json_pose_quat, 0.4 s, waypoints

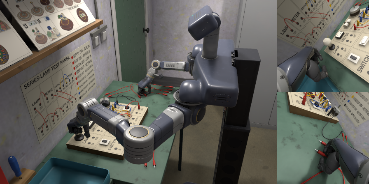R 457 -411 -5, 0 0 -100, 73 69 0, 9, tips 18 29 106, 18 64 107, 6 43 74, -10 40 66, -21 39 60. L 553 263 160, 0 0 -100, -90 43 0, 10, tips 18 -29 106, 18 -65 108, 6 -43 74, -10 -41 66, -22 -39 59. Base. Camera 14 1000 874, 28 -82 -50, -95 -30 -5
{"right": {"position": [0.457, -0.411, -0.005], "rotation": [0.000, -0.395, -0.919, 0.000], "gripper": 0.009, "thumb": [0.018, 0.029, 0.106], "index": [0.018, 0.064, 0.107], "middle": [0.006, 0.043, 0.074], "ring": [-0.010, 0.040, 0.066], "little": [-0.021, 0.039, 0.060]}, "left": {"position": [0.553, 0.263, 0.160], "rotation": [0.001, -0.536, 0.844, 0.002], "gripper": 0.010, "thumb": [0.018, -0.029, 0.106], "index": [0.018, -0.065, 0.108], "middle": [0.006, -0.043, 0.074], "ring": [-0.010, -0.041, 0.066], "little": [-0.022, -0.039, 0.059]}, "base": [0.000, 0.000, 0.000]}

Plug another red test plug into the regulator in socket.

{"right": {"position": [0.457, -0.412, -0.006], "rotation": [0.001, -0.395, -0.919, 0.001], "gripper": 0.001, "thumb": [0.018, 0.034, 0.106], "index": [0.018, 0.058, 0.108], "middle": [0.006, 0.043, 0.073]}, "left": {"thumb": [0.018, -0.029, 0.107], "index": [0.017, -0.064, 0.108], "middle": [0.006, -0.044, 0.074], "ring": [-0.010, -0.040, 0.065]}}
